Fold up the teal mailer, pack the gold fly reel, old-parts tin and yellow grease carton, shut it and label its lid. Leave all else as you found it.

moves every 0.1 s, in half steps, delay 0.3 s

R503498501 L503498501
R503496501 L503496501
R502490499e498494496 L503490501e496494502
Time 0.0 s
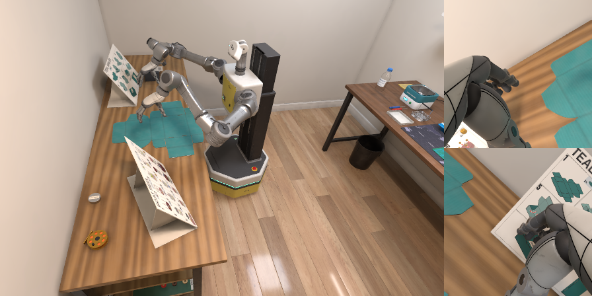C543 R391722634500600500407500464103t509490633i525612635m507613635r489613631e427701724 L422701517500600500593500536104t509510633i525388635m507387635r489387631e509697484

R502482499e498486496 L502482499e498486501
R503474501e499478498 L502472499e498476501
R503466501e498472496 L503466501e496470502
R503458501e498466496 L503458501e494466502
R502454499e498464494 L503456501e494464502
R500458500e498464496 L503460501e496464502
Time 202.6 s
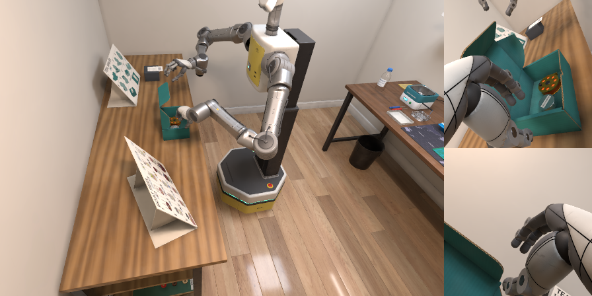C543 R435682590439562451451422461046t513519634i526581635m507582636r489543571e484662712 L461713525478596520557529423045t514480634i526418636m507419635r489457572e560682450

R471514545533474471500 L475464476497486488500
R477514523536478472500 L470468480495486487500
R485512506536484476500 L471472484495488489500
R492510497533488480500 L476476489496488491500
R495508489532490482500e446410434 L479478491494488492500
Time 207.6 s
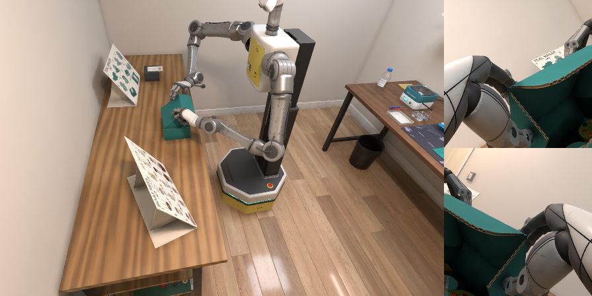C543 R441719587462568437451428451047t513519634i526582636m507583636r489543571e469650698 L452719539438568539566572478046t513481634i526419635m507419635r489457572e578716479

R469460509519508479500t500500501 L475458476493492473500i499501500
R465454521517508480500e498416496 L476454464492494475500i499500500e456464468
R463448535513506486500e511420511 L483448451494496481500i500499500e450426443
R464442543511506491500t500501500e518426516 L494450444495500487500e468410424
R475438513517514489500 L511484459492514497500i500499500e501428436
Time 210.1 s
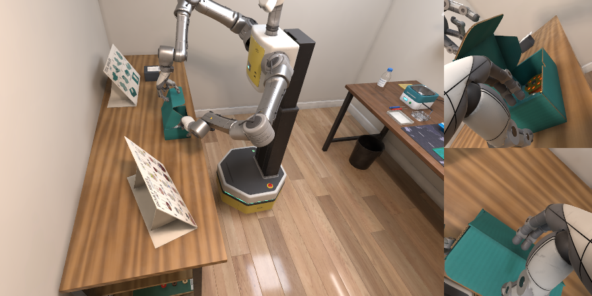C543 R443694559550586512416551480060t512513634i526589636m507589636r489543571e463588630 L464731528474591533544541420045t513480634i526419635m507419635r489457572e547654443

hold
L503498507
hold
hold
hold
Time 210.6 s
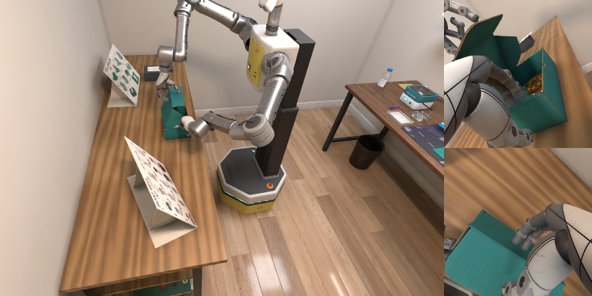C543 R442694559550586512417552480060t512513634i526589636m507589636r489543571e463589630 L464731529474591533544541420046t513480634i526419635m507418635r489457572e547655443

R505524507500498500500t500502500i500497500m500497500 L511508515499498498500
R509548511499496503500t501504500i500495500m500495500 L518516527
R521542513496498517500t501504500i500495500m500495500e506494484 L512518523500498500500e515548509
R536524513493500529500t501504500m500500499e520466481 L505516511e500522506
R547520515492500532500i500500499m500501500e509480496 Le494506502
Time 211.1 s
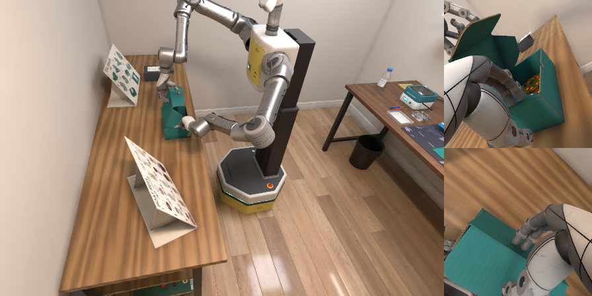C543 R443698559550586513417552480057t512513634i526587636m507587636r489543571e463590630 L466732531475591532545540420046t513480634i526419635m507418635r489457572e548657443

R549524514491498530500t500501500i500498500m500499500e489514515 L503508503e492502501
R542530513491498530500t500505500i500493500m500495500r500500499 L499508503m500501501e493502503
R537534510491500530500t500504500i500491500r500500498 Le492498501
R538536508491500530500t500506499i500492499 Lm499501502
R543542510491498530500t500504499r500501498e471576499
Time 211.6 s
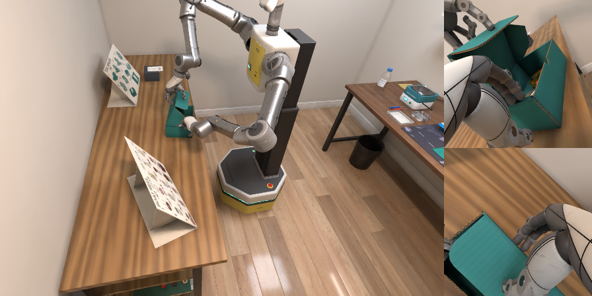C543 R450705562525597507406526476054t513516634i525588635m507586635r489543571e464587630 L467734533473591533544542420046t513480634i525419635m507417634r489457572e551663444

R538542508492496527500t500503499i501491500e468590502
R528536504491496525500t499501500e472592501 L496508500498498494500m498500502
R520534502491496525500t499501500e476592499 L496508500
R520538502492498527500e478602494
R518544501490498528500e482612493 Lm497499502
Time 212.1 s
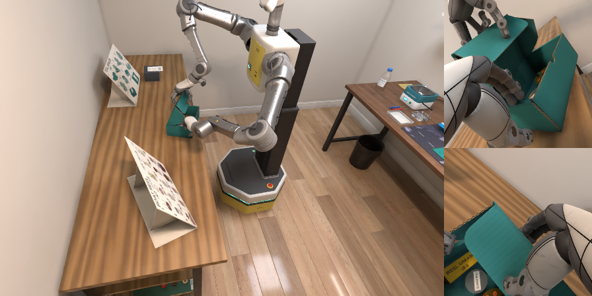C543 R455709564491600499403491476051t514521633i524591635m506586635r489545567e459600631 L467734533472590533543542420045t513480634i526419635m508419635r489457572e551663444

R498500501499500498500t499502500e501498502 L499500503500500500500
R498500501500500500500t499502500e500500500 Lm496499501
Rt500504499i500490499m500497499r500498499
Rt500505500 Lm499499500
Rt500504500
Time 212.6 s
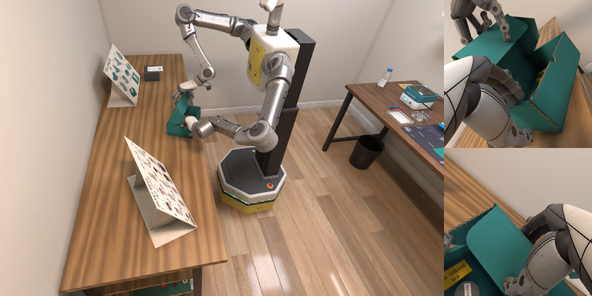C543 R454709563476597497406476475048t513519634i525586636m507582635r489545568e456611630 L467734533469589533541543420046t513480634i526419635m506419636r489457572e552664444

Rt500504500
Rt500504500e492540523 L498500501
Rt500504500e485582552
Rt500503499r500500499e484604565 Lm500500499
R503506501t500503499r500500498e493614561
